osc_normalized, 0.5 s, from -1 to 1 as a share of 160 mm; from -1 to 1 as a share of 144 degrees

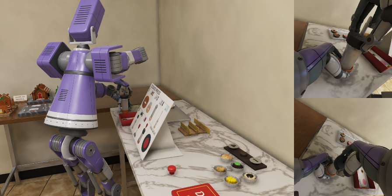R 429 0 122, 0 0 -100, 42 -91 0, 51, tips 15 14 124, 24 80 125, 6 81 125, -10 40 61. L 435 3 15, -63 -42 -65, -56 83 0, 33, tips 15 -14 124, 15 -78 126, 6 -45 63, -10 -43 55. Base. Camera -989 -925 559, 85 45 -26, 45 -89 -4

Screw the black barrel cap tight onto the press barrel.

[-0.001, -0.003, -0.001, 0.000, 0.000, -0.396, 0.21, -0.012, -0.150, 0.043, 0.006, 0.076, 0.019, -0.001, 0.075, 0.019, 0.000, 0.010, -0.033, 0.000, 0.000, 0.000, 0.000, 0.000, 0.000, 0.63, -0.003, -0.014, -0.007, 0.000, 0.025, -0.012, 0.000, 0.000, 0.000, 0.000, 0.000, 0.000, 0.000, 0.000, 0.000]
